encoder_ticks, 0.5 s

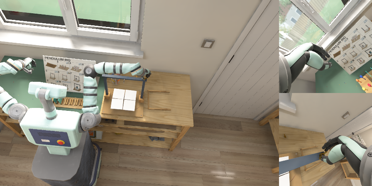R joints 137 18 96 99 -76 -80 -21, 446 -548 346, 1 -1 -100, 63 -78 1, 20, tips 7 28 102, 20 61 105, 7 61 105. L joints 121 85 -41 128 149 -135 123, 379 199 420, 17 0 -98, -98 0 -17, 15, tips 12 -25 104, 20 -53 105, 5 -53 105. Torso joints 166. Base. Camera -418 -492 1486, 54 -2 -84, 7 -99 7
3607,2252,3144,3173,1183,1139,1815,20,7,28,102,20,61,105,7,61,105,3427,3009,1583,3500,3744,512,3450,15,12,-25,104,20,-53,105,5,-53,105,166,0,0,2048

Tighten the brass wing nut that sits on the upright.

3603,2250,3144,3176,1183,1141,1819,47,13,9,104,20,68,105,5,69,105,3428,3009,1583,3500,3744,512,3451,15,12,-26,104,20,-53,105,5,-54,105,166,0,0,2048
